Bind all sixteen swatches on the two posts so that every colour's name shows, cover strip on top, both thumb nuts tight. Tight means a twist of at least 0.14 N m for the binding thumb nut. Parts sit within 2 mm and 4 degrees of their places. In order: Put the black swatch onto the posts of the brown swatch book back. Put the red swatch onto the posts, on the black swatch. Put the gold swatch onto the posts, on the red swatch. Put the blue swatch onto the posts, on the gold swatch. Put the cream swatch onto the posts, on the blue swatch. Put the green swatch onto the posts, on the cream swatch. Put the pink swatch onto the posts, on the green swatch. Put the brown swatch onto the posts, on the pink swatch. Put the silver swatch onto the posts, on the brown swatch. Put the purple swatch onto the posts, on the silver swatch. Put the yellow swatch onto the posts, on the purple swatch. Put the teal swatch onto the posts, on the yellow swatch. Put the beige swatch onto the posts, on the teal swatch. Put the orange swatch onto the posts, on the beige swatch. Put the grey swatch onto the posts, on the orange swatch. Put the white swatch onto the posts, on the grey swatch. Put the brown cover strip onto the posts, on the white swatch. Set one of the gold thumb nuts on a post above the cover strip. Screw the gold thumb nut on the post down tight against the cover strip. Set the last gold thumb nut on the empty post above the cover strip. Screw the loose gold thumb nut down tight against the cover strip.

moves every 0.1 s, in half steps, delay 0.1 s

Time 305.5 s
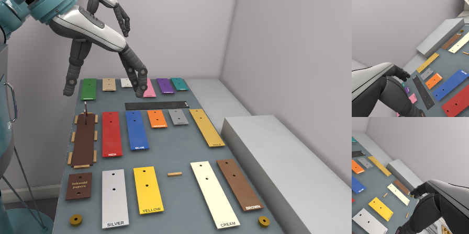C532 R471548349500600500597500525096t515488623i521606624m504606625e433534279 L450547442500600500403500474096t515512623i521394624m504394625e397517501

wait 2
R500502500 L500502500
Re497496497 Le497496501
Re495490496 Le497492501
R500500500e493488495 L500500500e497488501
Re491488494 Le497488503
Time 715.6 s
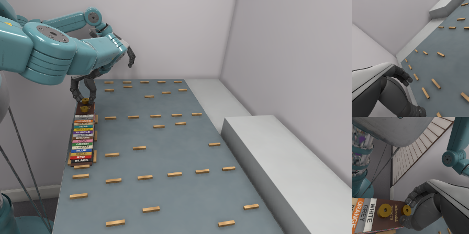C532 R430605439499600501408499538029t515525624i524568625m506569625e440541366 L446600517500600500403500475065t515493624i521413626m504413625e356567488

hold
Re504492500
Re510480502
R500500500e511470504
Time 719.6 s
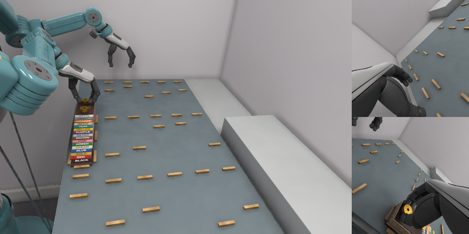C532 R430605439501600500597499525020t514529624i523564625m507565625e428558363 L446600517500600500403500475065t515493624i521413626m504413625e356567488

R501502498500414500500t500497500i500503500m500502500e542512433
R503500497500400500500
R503500499500396500500
R501500498500396500500t501499500i500501500m500501500
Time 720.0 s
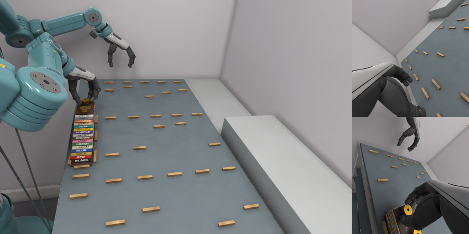C532 R430605438501600500562499579026t514527624i523567625m507567625e437558351 L446600517500600500403500475065t515493624i521413626m504413625e356568488

R501502498499396502500t501499500
R503500499499400502500
R504500500499412502500t500499500
R504500501499420502500
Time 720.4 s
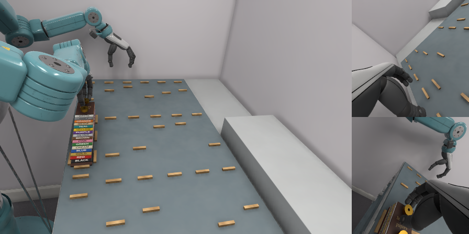C532 R430606438501600500492500600027t515526624i523568625m507568625e448548345 L446600517500600500403500475065t515493624i521413626m504413625e356567488

R504500501499422502500e496486526
R504498501499424502500e479514532
R500500500499420502500
R500502500500410500500
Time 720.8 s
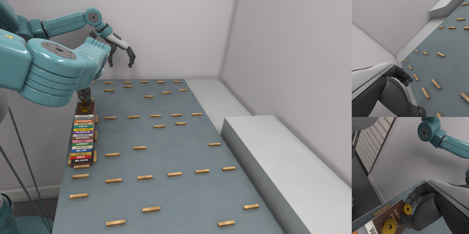C532 R431605438500600500439500580028t515525624i523568625m507568625e448544350 L446600517500600500403500475065t515493624i521413626m504413625e356567488

R499500502500408500500
R497498501500438500500
R497498501500476500500
hold
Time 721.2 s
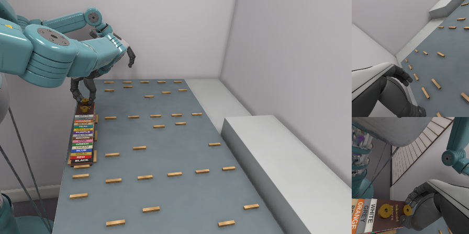C532 R430605439499600500408499539028t515525624i523568625m507568625e440542365 L446601517500600500403500475065t515493624i521413626m504413625e356567488

hold
hold
Re507484503
Re513468505
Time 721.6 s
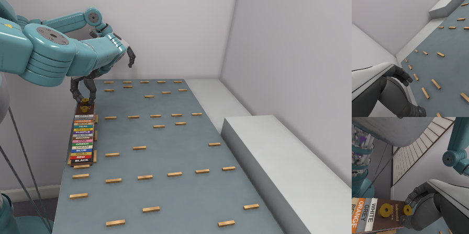C532 R430605439499600500408499538028t515525624i523568625m507568625e440542366 L446600517500600500403500475065t515493624i521413626m504413625e356568488

Re512464507
Re510466508
Re506466511
Re504466512
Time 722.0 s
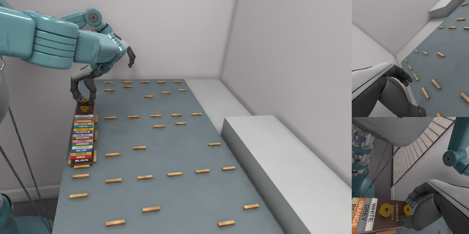C532 R430605439500600500408500538028t515525624i523568625m507568625e442535367 L446600517500600500403500475065t515493624i521413626m504413625e356567488

Ri500499500e501466513
Rt500505500i500495500m500496500
hold
R500500500500502500500m500496500
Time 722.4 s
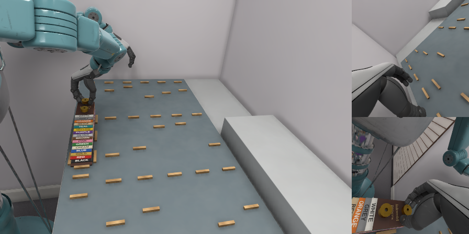C532 R430605439500600500408500538023t515528624i523565626m507566625e442529369 L446600517500600500403500475065t515493624i521413626m504413625e356567488

R500500500500504500500m499500500
R500500500500508500500t501506498i500498499m500499499e509506488
R500500500500514500500t501504498m500500499e514510480
R498500499500532500500t501504499i500497499m500498500e525510463
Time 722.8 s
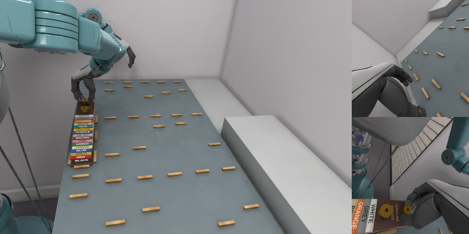C532 R430606439500600500410500543019t515530624i524563625m506564625e443529368 L446601517500600500403500475065t515493624i521413626m504413625e356568488

R499500497500552500500e535506445
R499500497502564501500e536504441
R500500500502568501500t501504499m500498499e531498450
R502500501500566500500t501505499m500497499e524492462
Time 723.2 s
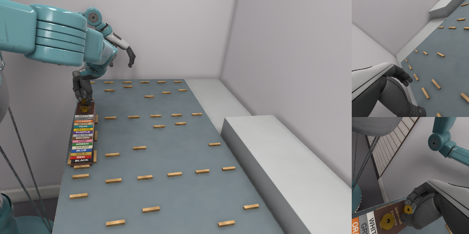C532 R430606438500600500432500574018t515530624i524562625m506564625e450531358 L446600517500600500403500475065t515493624i521413626m504413625e356567488

R500500500500564500500t501507499i499497500e517488474
R498500499500560500500t501508498i499496499m500496498e511496478
R498500499502558501500t501509498i499495499e503524475
R497500501501560503500m500495498e493562467
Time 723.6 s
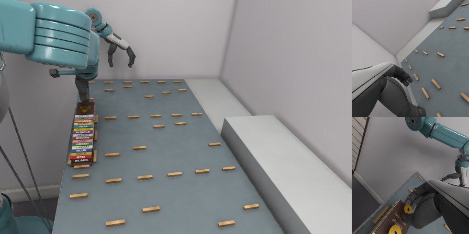C532 R430606438501600500472500596017t514531624i524562625m506564625e453529352 L446600517500600500403500475065t515493624i521413626m504413625e356567488

R499500502500574500500e481582473
R499500502501590498500t503508498e463592485
R502500501501600498500
R502500501500602500500
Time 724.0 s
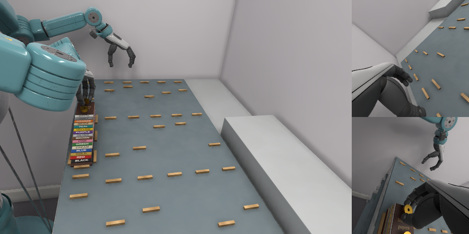C532 R430606438500600500528500596017t514531624i524562625m506564625e450544347 L446600517500600500403500475065t515493624i521413626m504413625e356567488

R499500502501602498500e442548550
R499500502501604498500
R500500500500604500500
R500500500498598499500t502507498i499497499m500497499e427516570
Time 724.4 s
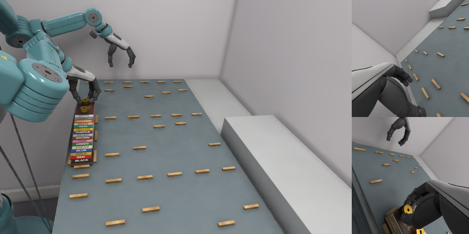C532 R430606439500600501586499550017t515530624i524562625m506563625e437556355 L446600517500600500403500475065t515493624i521413626m504413625e356568488

R498498499496564499500
R498498499496526499500
R498500499498506499500t503508498
Rt502505499i499497499m500497499
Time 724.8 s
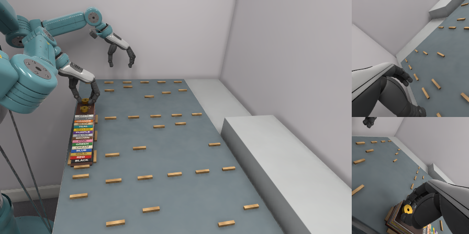C532 R430606439501600500599499515017t515531624i524562625m506564625e427558365 L446600517500600500403500475065t515493624i521413626m504413625e356568488

Rt502504499i500498499m500498499
R500500500500496500500t500501500i500499500m500499500
R500498500500488500500t500499500i500500501m500501500
R500500500500470500500t500499500i500501500
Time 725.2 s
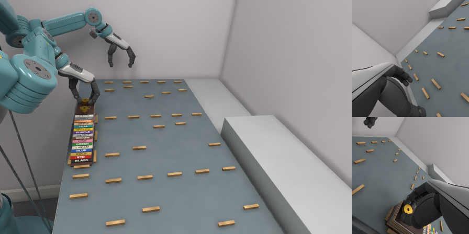C532 R430606439501600500599499517019t515530624i524563626m506564625e427558365 L446600517500600500403500475065t515493624i521413626m504413625e356568488

R500500500500448500500t500498500i500502500m500502500e527510459
R501500498500424500500t500498500i500503500m500502500
R501500498500406500500t500497500i500503500m500503500e547504430
R501500498498398499500i500504500m500502500
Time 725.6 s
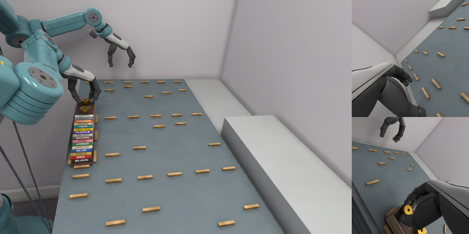C532 R430605439501600500582499558023t515528624i524565626m506567625e433559357 L446600517500600500403500475065t515493624i521413626m504413625e356568488

R501500498499396502500
R501500498499394502500t500499500
R503502499499396502500
R503500499499406502500
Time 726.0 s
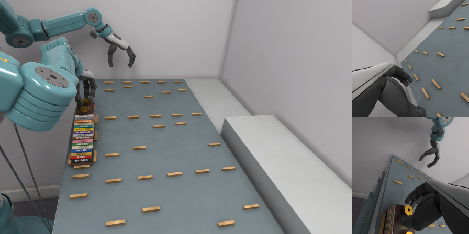C532 R430606438501600500518500598028t515526624i524569626m506568625e445553345 L446600517500600500403500475065t515493624i521413626m504413625e356568488

R504498500501416503500
R504498501499422502500
R503500503499426502500e488500532
R501500503499426502500
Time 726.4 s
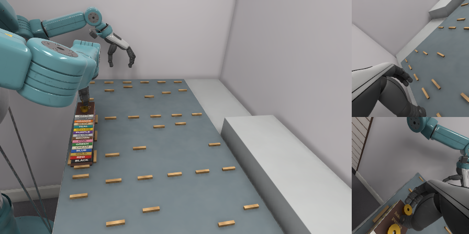C532 R430606438501600500458501591028t515526624i524569626m506568625e450542347 L446600517500600500403500475065t515493624i521413626m504413625e356568488

R500502500499418502500
R502500501500406500500
R497500501500418500500
R497498501500456500500
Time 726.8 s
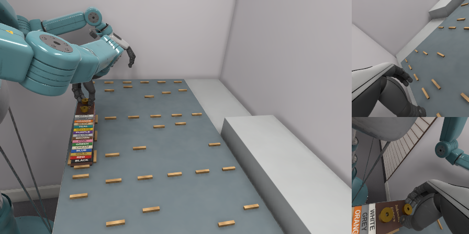C532 R430606438500600500413500549028t515526624i524569626m506568625e443544359 L446600517500600500403500475065t515493624i521413626m504413625e356568488

hold
hold
hold
R499500502500500500500e504492501
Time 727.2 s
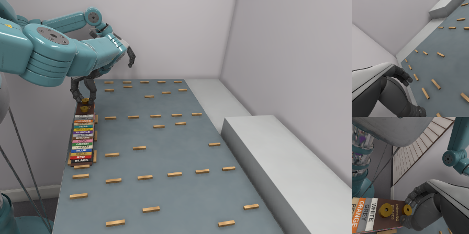C532 R430605438500600500408500539028t515526624i524569626m506568625e440542365 L446600517500600500403500475065t515493624i521413626m504413625e356568488

Re509478504
Re510468506
Re510464508
Re507466509
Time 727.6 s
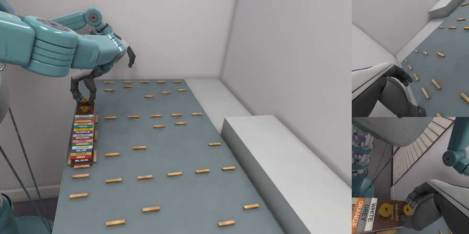C532 R430605439500600500408500539028t515526624i524569626m506568625e441538366 L446600517500600500403500475065t515493624i521413626m504413625e356568488

Re505466510
Re504466512
R501500498t500502500i500495499m500497500e502470512
Rt500504500i500494499m500495500
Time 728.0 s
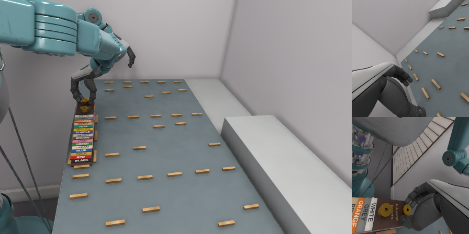C532 R430606439500600500408500539028t515526624i524569626m506568625e442531369 L446601517500600500403500475065t515493624i521413626m504413625e356568488

Rt500504500i500495500m500495500
R500500500500502500500t500499500i499500500m500499500
R500500500500504500500t500503499i499500499m500499499e506506491
R500500500500510500500t501506498i500498499m500498498e511510483
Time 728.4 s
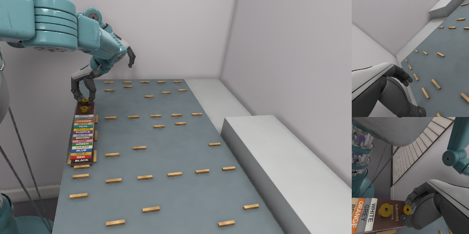C532 R430605439500600500408500540021t515527624i523564625m506564625e442529369 L446600517500600500403500475065t515493624i521413626m504413625e356567488

R498500499500520500500t501505499m500498499e517510474
R498500499500542500500e530506456
R498500499500560500500t501505500m500498500e538504442
R501500498502566501500t501506499i499498500m500497500e535502443
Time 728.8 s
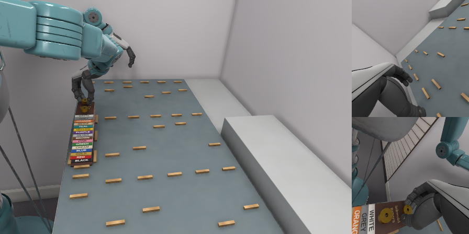C532 R430606438500600500420500559019t515529624i524562625m506564625e446530363 L446600517500600500403500475065t515493624i521413626m504413625e356567488

R500500500502566501500t501507499m500496499e526496455
R500500500500566500500t501508498i499496499e519488467
R500500500500562500500m500495498e515488478
R498502499500558500500t501509498i499495499m500494498e509504478
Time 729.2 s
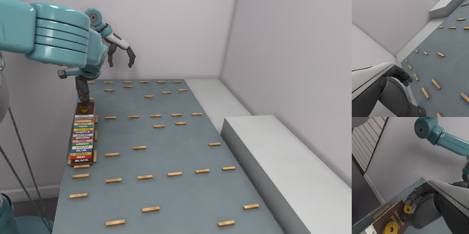C532 R430606438501600500456500590017t515530624i524562625m507563625e452529354 L446600517500600500403500475065t515493624i521413626m504413625e356567488

R498500499501558503500e502536473
R498500499499566502500t502509498e489572468
R498502499500580500500
R499500502501594498500t503507498i500497499m499496499e452602490
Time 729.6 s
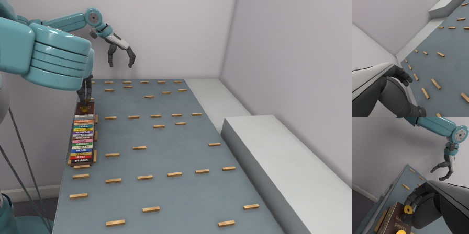C532 R430606438500600500501500600017t514531624i523562625m507563625e453536348 L446601517500600500403500475065t515493624i521413626m504413625e356568488

R501500503501602498500t503506499e436602509
R500500500500604500500t503506499i500498499m500497499
R500500500501602498500t503505499
R500502500499602497500
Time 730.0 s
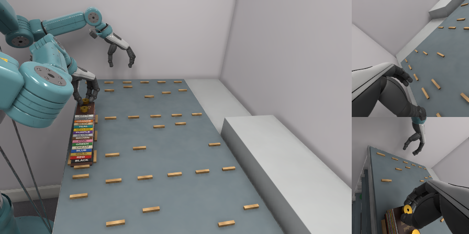C532 R430606438500600501567500574018t514530624i524562625m506563625e441555350 L446600517500600500403500475065t515493624i521413626m504413625e356568488

R497500501498602499500e424518573
R497500501498588499500e441500567
R498500499498550499500
Rt502506498m500496498
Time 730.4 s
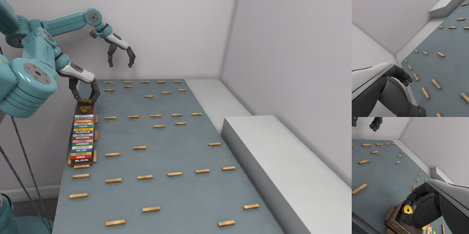C532 R430606439501600501598499517018t515530624i524562625m506563625e427559363 L446601517500600500403500475065t515493624i521413626m504413625e356568488

Rt502507498
Rt502505499m500497499
R498500499t502506499m500496499
Ri499497500
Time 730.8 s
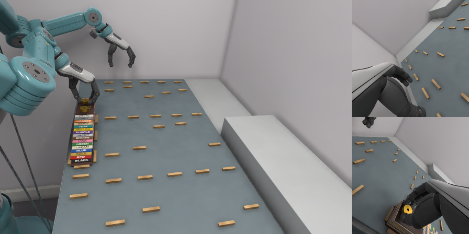C532 R430606439501600500599499515018t515530624i524562625m507563625e426559365 L446600517500600500403500475065t515493624i521413626m504413625e356568489

R498500499i499497499
hold
Rt501504499
R498500499
hold
Rm500497499
R498500499500496500500t500502500i500499500m500499500
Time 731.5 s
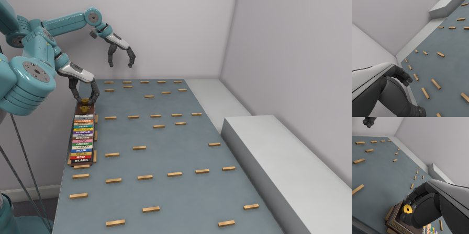C532 R430606438501600500599499515018t516530624i524562625m507563626e426559365 L446600517500600500403500475065t515493624i521413626m504413625e356568488

R498500499500490500500t500499500i500501500m500501500
R498500499500472500500i500501500m500501500
R500500500500452500500t500498500i500501500m500501500
R500500500500428500500t500497500i500502500m500502500e543502446
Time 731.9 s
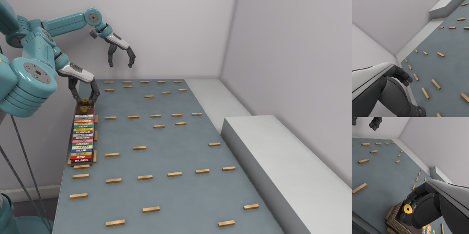C532 R430606438501600500597499525020t516530624i524564625m507565626e428559362 L446600517500600500403500475065t515493624i521413626m504413625e356568488

R501500498500408500500t500496500i500503500m500503500
R503500499500398500500i500502500e554488429
R503500499499396502500i500501500
R502500501499394502500i500501500m500501499
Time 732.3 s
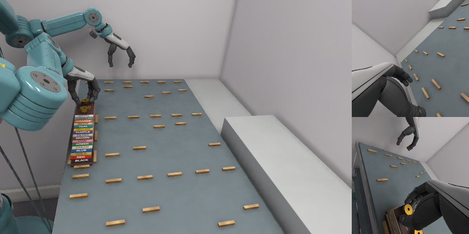C532 R429606438501600500564499577027t516526624i524567625m507568626e439558350 L446600517500600500403500475065t515493624i521413626m504413625e356568488

R503500499499394502500m500500499
R504498500501404503500
R504498500501414503500i500501500
R504500501499420502500
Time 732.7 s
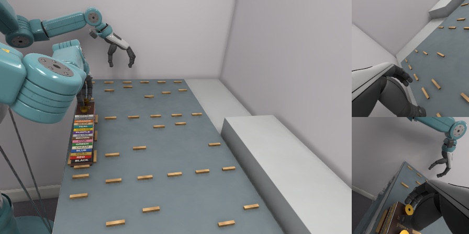C532 R429606438501600500493500600028t516525624i524568625m507569625e449547345 L446600517500600500403500475065t515493624i521413626m504413625e356567488

R503498503500420500500
R503498503500420500500
R502500501499414502500
R500502500499404502500
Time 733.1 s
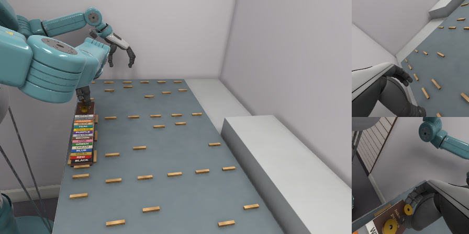C532 R430606438501600500438501579028t516525624i524569625m507569625e448542352 L446600517500600500403500475065t515493624i521413626m504413625e356567488

R497498501501422503500
R497498501500462500500
R500500500
hold
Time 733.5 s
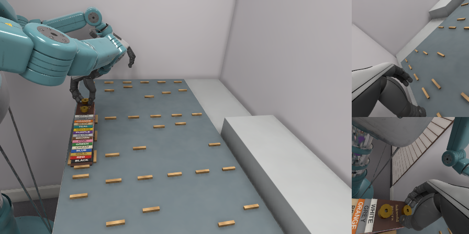C532 R430605439499600500408499538028t516525624i524569625m507569625e440541365 L446601517500600500403500475065t515493624i521413626m504413625e356567488

hold
R500500500500500500500
hold
Re507486503
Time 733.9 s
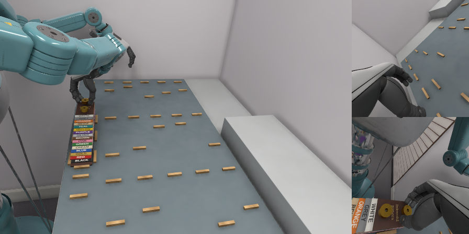C532 R430605438500600500408500538028t516525624i524569625m507569625e440541366 L446600517500600500403500475065t515493624i521413626m504413625e356567488

Re511472504
Re510466506
Re507466509
Re506466511
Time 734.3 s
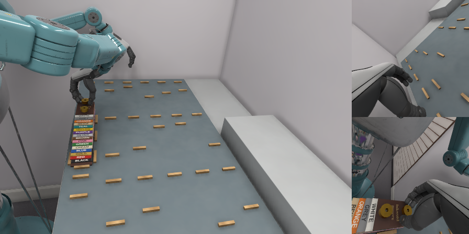C532 R430606438500600500408500538028t516525624i524569625m507569625e442537366 L446600517500600500403500475065t515493624i521413626m504413625e356567488

Rt500501500i500499500m500499500e505468510
Rt500505500i500495500m500495500
R500500500500502500500
Rt499502500i500498500m500498500
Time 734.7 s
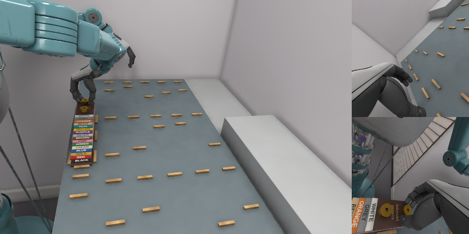C532 R430606438500600500408500538025t516527624i524567625m507567625e443531368 L446600517500600500403500475065t515493624i521413626m504413625e356568488

R500500500500504500500t500503499
R500500500500508500500t500506498i499498499m500499499e508510486
R500500500500516500500t500505498i499499499e512516475
R498500499500536500500t500502500e525514458
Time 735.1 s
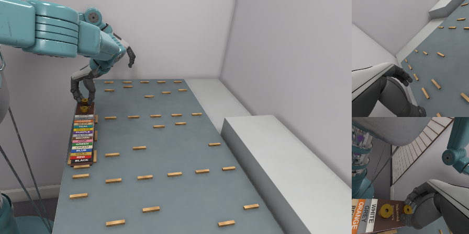C532 R430606438500600500409500542020t515530624i524564625m507565625e444531367 L446600517500600500403500475065t515493624i521413626m504413625e356568488

R498500499500558500500t501503500e534512440
R500500500500568500500t501504499e532516435
R500500500502572501500t502505499i500499500e526512444
R498500499502572501500t502506499i500498500m499498500e519512452
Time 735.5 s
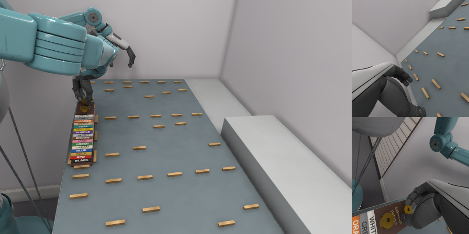C532 R430606438501600499430501572019t515530624i523564624m507565625e449534356 L446600517500600500403500475065t515493624i521413626m504413625e356567488

R496500499502572501500t502506498i500497499m499498499e510524459
R496500500500572500500t502507498i499496499m500497499e500534468
R497500501500576500500
R497500501500584500500t502508498i499495499m500497499
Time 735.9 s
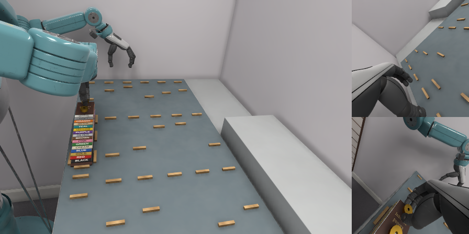C532 R430606438501600500476500597018t514531623i524564625m506564624e452539347 L446601517500600500403500475065t515493624i521413626m504413625e356568488

R499500502502594501500t503508498
R499500502503600499500
R499500502501602498500
R499498502498602499500e439542556
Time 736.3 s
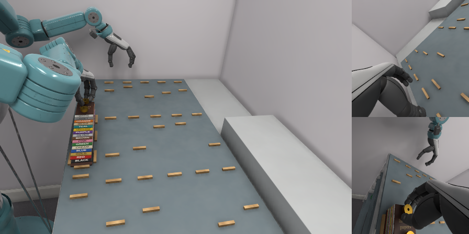C532 R430606438500600501541499591018t514531624i523564625m506564624e445551347 L446600517500600500403500475065t515493624i521413626m504413625e356567488

R499498502498602499500
R499500502498602499500
R497500501499594497500e434504571
R498498499499558497500
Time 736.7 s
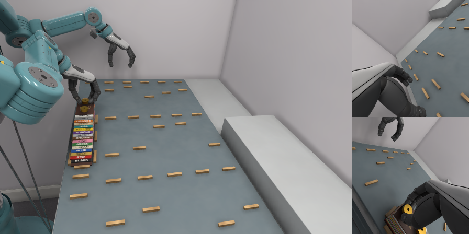C532 R430606438500600501592500539018t514531624i523563625m506563624e431559359 L446600517500600500403500475065t515493624i521413626m504413625e356568488

R498498499
hold
hold
R500500500498496499500t502505499i500497499m500499500
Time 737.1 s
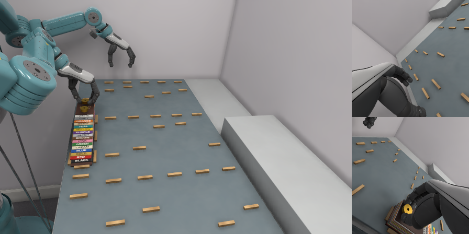C532 R430606438501600501599499515018t515531624i523564625m506563624e427558364 L446600517500600500403500475065t515493624i521413626m504413625e356567488

R500500500498488499500t500501500i500499500
R500498500499468502500t500499500i500501500m500501500
R500500500499446502500t500499500i500501500m500501500e531506459
R498500499500422500500t500498500i500502500m500502500
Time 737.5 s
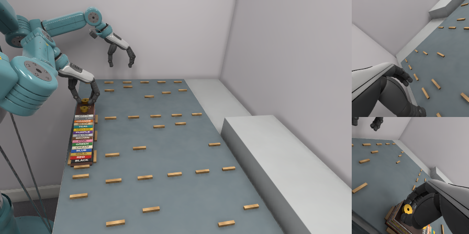C532 R430606439501600500596499526019t515530624i524565625m506564625e429558362 L446600517500600500403500475065t515493624i521413626m504413625e356567488

R499500497500406500500t500498500m500502500e547504430
R501500498500398500500
R503502499499396502500t500498500
R503502499497394501500i500501500m500501500
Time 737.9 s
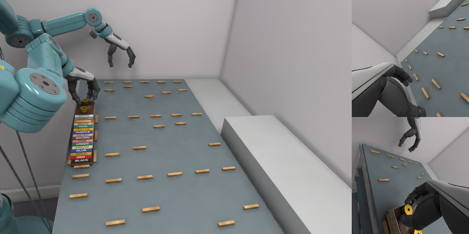C532 R429606438501600500561499580024t514528624i524566625m506567625e439558349 L446600517500600500403500475065t515493624i521413626m504413625e356568488

R501502498499396502500t500498500
R503500499501408503500i500501500m500501500
R504498500501418503500t501499500i500501500
R504498501499422502500m500501500
